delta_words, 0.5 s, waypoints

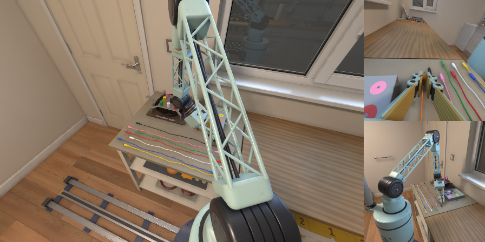R 226 732 568, 69 57 -45, -54 -1 -84, 10. Base. Camera 1560, 0 71 71, 100 0 0

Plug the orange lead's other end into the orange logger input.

R right 7 up 61 away 20 tipaway 7 ccw 1 tipleft 16 close 10 B500500500
